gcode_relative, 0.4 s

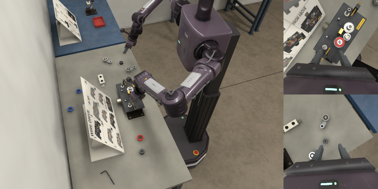R 408 -416 121, 41 -15 -90, -35 -94 0, 50. L 426 67 122, 20 -27 -94, -81 -59 0, 55. Base. Camera 551 924 1224, -12 -62 -77, -98 20 0

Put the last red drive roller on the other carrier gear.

T2 G91 G1 X1.9 Y63.2 Z-0.2 A1.4 B0.5 C16.5 S54.7
